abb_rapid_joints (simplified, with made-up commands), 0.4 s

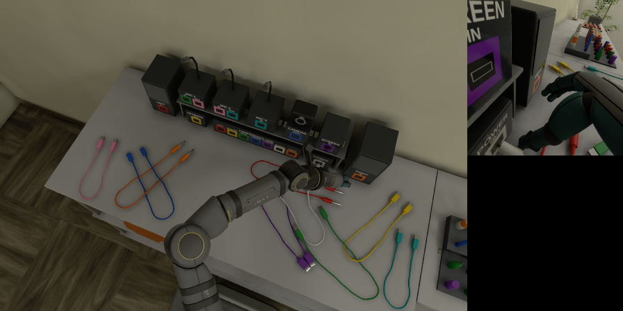R joints -49 68 -78 92 44 33 79, 617 -115 61, 55 -2 -83, -3 -100 0, 64, tips 13 1 105, 20 78 105, 5 78 105. Torso joints 495. Base. Camera 164 9 1000, 39 17 -91, 37 -93 -1
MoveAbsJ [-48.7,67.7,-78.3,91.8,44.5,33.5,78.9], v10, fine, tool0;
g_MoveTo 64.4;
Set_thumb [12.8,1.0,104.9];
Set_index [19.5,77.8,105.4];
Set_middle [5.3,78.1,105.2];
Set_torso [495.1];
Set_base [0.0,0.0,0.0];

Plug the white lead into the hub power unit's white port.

MoveAbsJ [-56.3,67.2,-78.6,99.9,47.3,25.7,81.3], v100, fine, tool0;
g_MoveTo 29.4;
Set_thumb [12.7,19.7,104.7];
Set_index [20.2,59.9,105.5];
Set_middle [5.2,58.9,105.3];
Set_base [0.0,-0.1,0.0];
